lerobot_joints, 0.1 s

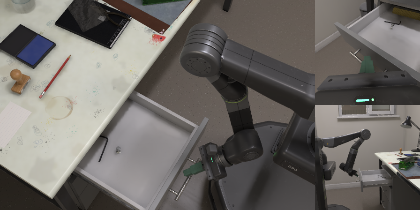R joints 78 89 112 154 69 -12, 285 -331 67, 53 -55 -64, -72 -70 0, 0. Torso joints 369. Camera 692 -268 1243, -43 -21 -88, -51 86 5
{"j1.pos": 77.6, "j2.pos": 88.9, "j3.pos": 112.5, "j4.pos": 154.4, "j5.pos": 69.0, "j6.pos": -12.1, "grip.pos": 0, "t1.pos": 368.8}

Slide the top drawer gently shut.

{"j1.pos": 77.6, "j2.pos": 88.7, "j3.pos": 112.2, "j4.pos": 154.3, "j5.pos": 68.6, "j6.pos": -11.8, "grip.pos": 0, "t1.pos": 368.8}
